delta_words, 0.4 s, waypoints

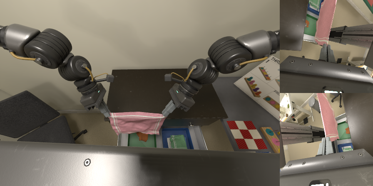R 110 431 179, -49 79 -38, -2 42 91, 2. L -138 428 175, 35 85 -39, 2 -43 -90, 2. Base. Camera 1051, 0 84 54, 100 0 0

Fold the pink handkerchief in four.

R right 1 down 60 away 4 tipaway 1 close 1 L down 60 away 4 tipaway 2 close 2 B500500500
